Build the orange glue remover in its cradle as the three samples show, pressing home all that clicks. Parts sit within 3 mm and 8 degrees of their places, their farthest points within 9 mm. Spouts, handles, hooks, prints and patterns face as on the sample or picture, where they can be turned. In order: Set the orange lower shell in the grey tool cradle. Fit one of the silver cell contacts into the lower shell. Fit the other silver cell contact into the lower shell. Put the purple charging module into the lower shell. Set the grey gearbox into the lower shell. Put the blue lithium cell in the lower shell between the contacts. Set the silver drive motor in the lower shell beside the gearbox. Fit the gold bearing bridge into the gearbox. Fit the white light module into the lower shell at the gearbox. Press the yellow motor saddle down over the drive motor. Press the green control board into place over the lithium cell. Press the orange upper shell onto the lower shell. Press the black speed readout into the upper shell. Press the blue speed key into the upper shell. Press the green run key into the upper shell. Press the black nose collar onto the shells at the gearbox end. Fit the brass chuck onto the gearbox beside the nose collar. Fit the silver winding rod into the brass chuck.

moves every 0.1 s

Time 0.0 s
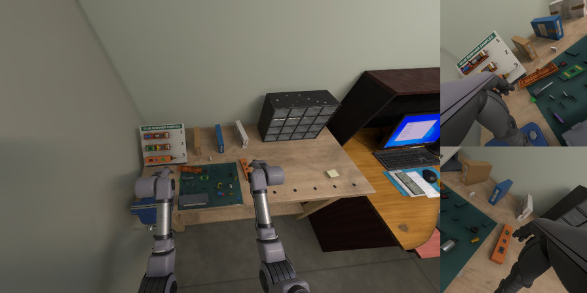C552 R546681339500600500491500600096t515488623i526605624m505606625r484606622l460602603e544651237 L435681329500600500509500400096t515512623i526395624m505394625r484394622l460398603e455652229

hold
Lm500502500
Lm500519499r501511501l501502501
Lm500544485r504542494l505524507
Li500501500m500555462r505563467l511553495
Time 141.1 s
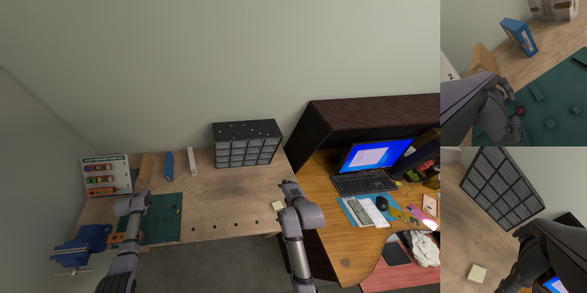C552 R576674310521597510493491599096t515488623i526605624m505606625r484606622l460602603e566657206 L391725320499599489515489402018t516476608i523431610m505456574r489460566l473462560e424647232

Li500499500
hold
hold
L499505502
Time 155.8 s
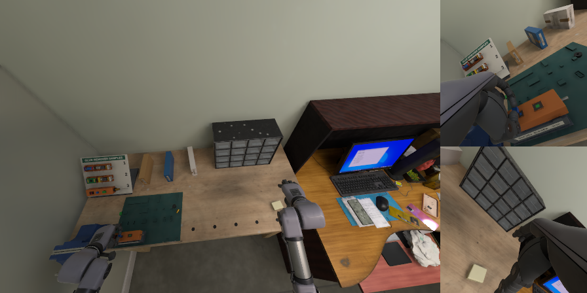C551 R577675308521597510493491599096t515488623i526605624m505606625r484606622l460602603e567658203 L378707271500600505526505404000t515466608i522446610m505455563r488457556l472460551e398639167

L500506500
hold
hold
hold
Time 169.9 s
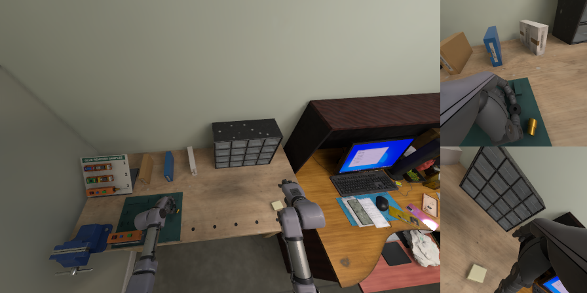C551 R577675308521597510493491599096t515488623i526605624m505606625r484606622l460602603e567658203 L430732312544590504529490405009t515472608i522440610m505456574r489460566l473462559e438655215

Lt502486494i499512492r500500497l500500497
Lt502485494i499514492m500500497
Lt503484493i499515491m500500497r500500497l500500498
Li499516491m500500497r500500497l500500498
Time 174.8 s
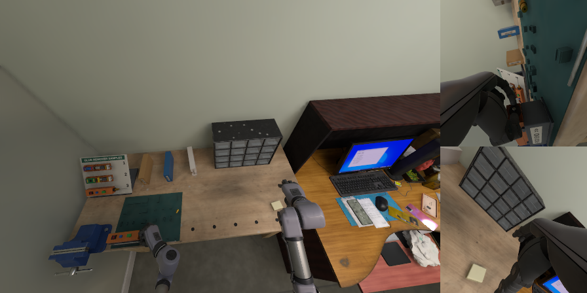C552 R576674310521597510493491599096t515488623i526605624m505606625r484606622l460602603e566657206 L399715277407538501508522403008t515470607i522441610m505455563r488457556l472460551e446657185

L491499499
hold
hold
L490499499
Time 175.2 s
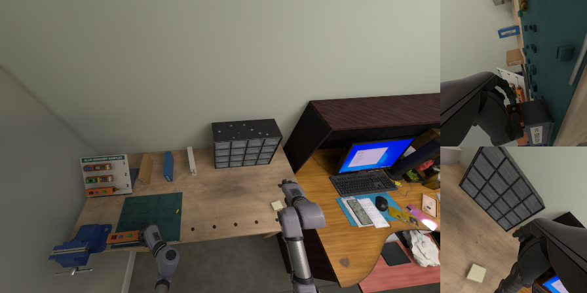C552 R576674310521597510493491599096t515488623i526605624m505606625r484606622l460602603e566657206 L399714277407538501508522403008t517471608i522441609m505455563r488457556l472460551e445657185

L488499499t502483494i499516490
hold
hold
hold
Lt501483493i499515492
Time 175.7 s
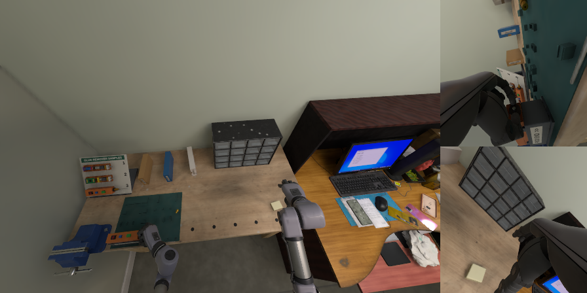C552 R577674310522597510493491599096t515488623i526605624m505606625r484606622l460602603e566657206 L398714277408538501509522403008t517471608i522441609m505455563r488457556l472460551e445657185

hold
hold
L493499499t500492498i499507497
L499500500t501500500i500501500
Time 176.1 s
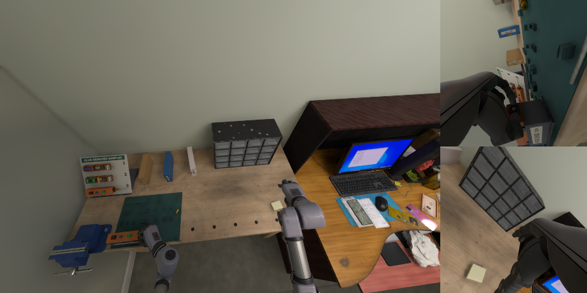C552 R576674310521597510493491599096t515488623i526605624m505606625r484606622l460602603e566657206 L399714277407538501509522403008t517471608i522441609m505455563r488457556l472460551e445657185

L501501501t500501500i500499500
hold
Lt500502500i500498500
L500500500t500503500i500498500
L504498502500498500500t500506501i501495500m500500501r500500501l500500501
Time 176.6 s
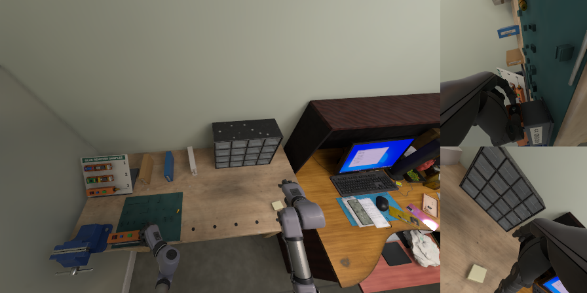C551 R577675308521597510493491599096t515488623i526605624m505606625r484606622l460602603e567658203 L400715274407537500509522403012t517474608i522439609m505455563r488457556l472460551e447658182

L510495505500496498500t499503500i500494500m500501505r500501505l500501504
L508490509501487492500t499500501m500501506r500503506l501502505
L499485512502475486500t499498500i500497501m500500506r500502507l501502506
L492483515505466481500m500500506r500501505
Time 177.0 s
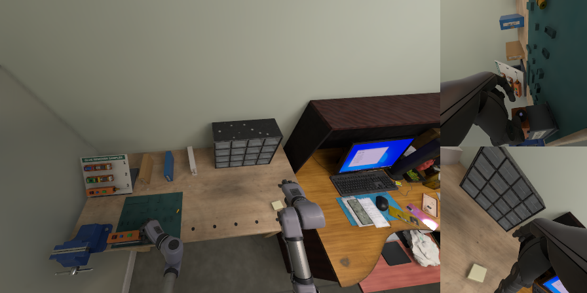C552 R576674310521597510493491599096t515488623i526605624m505606625r484606622l460602603e566657206 L401711280414548483530522407016t516476609i523433609m505456569r489460562l473462556e452657193

L489483515508460479500m500500505r500500504l500500503
L488484512512458479500l500500502
L488483511515458481500m500500502
L488483510515462485500
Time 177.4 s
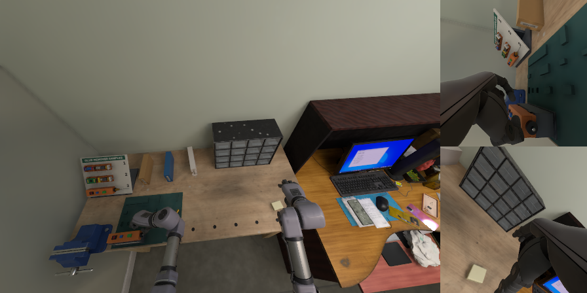C552 R576674310521597510493491599096t515488623i526605624m505606625r484606622l460602603e566657206 L397705284454575453582517445016t516475608i523432610m505456574r489460566l473462559e451656215

L488484510514467489500
L491488507510477493500
hold
hold
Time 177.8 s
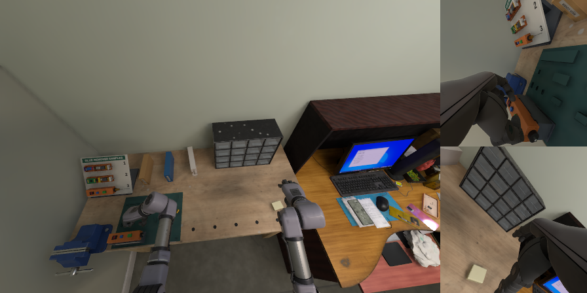C551 R577675308521597511493491599096t515488623i526605624m505606625r484606622l460602603e567658203 L396702283479586453597512479016t516475608i523432610m505456574r489460566l473462559e447654221

L500500499
hold
L499500500500499500500 B499501497
B495504489
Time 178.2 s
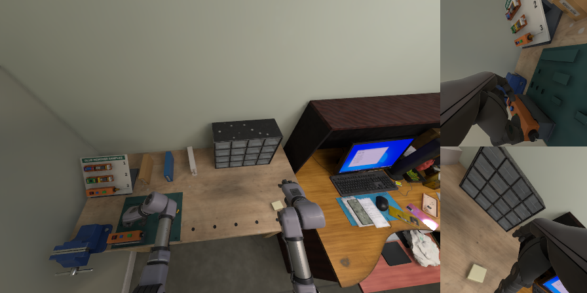C552 R576674310521597510494491599096t515488623i526605624m505606625r484606622l460602603e566657206 L395701287479586453597512478016t516475608i523432610m505456574r489460566l473462559e446653225

B490510478
L500500499 B484515467
B479520457
B476524448
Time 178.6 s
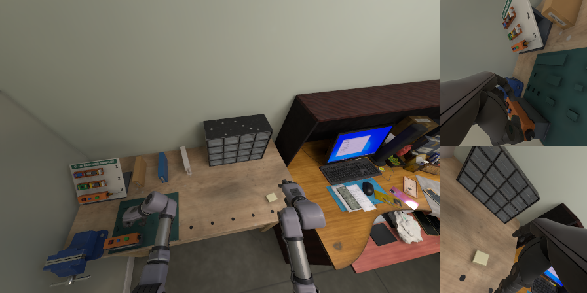C552 R576678308521597510495491599096t515488623i526605624m505606625r484606622l460602603e565661204 L395705288479586453597512478016t516475608i523432610m505456574r489460566l473462559e445657225

B473528440
B470530434
B468533429
B466535424
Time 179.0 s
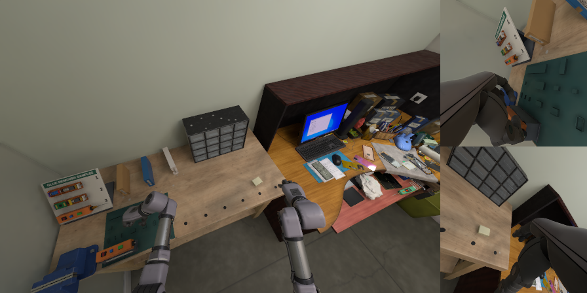C552 R575675307521597510495491599096t515488623i526605624m505606625r484606622l460602603e563658202 L394702286479586453597512477016t516475608i523432610m505456574r489460566l473462559e443654224

B466536423
B466536423
B466536424
B467535426
